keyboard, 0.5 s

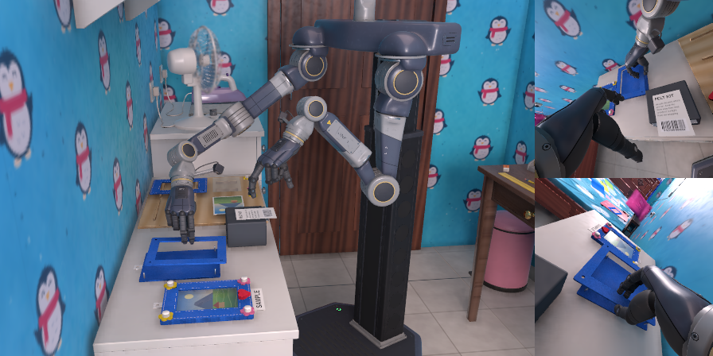R -215 590 1217, 2 99 -11, 8 -11 -99, 18, tips 15 29 124, 24 62 126, 6 62 125, -10 43 56, -22 42 51. L 9 462 1251, 0 100 0, 87 0 50, 96, tips 15 12 123, 23 -106 124, 6 -106 125, -10 -41 66, -22 -39 60. Base. Camera 640, 0 33 94, 100 0 0

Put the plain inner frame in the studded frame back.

R> a17 f15 s1 k2 q1 l1 x15
